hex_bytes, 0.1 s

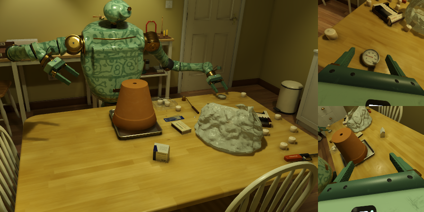R -398 485 1280, 82 57 -7, -8 0 -100, 104. L 478 752 1870, 48 56 -68, -82 1 -58, 90. Base. Camera 810, 2 43 90, 100 -4 0

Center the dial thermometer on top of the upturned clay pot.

8008008008008008000E87F581D8568008008002E9800800800
